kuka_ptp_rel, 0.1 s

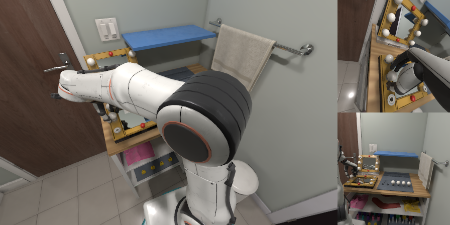R joints -35 6 104 -56 66 58, 571 238 85, -2 -1 -100, 91 -40 -2, 49, tips 21 31 176, 34 101 177, 9 102 178, -14 57 94, -30 55 84. Torso joints 335. Base. Head -20 45. Camera 18 130 584, 67 -24 -71, -34 -94 0

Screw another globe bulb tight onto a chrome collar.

PTP_REL {A1 1.59, A2 -1.15, A3 1.21, A4 5.05, A5 -4.74, A6 -7.53}
GRIP(49.3)
